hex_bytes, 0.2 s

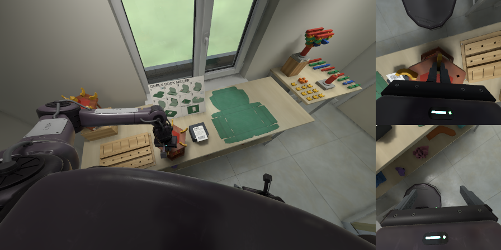R 293 685 48, 7 94 33, 97 0 -22, 110. L -111 684 259, 0 100 -1, -100 0 5, 7. Base. Camera 873, 0 85 52, 100 0 0

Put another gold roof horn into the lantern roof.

8008008008008008000007FE801821800800800FF5800800800
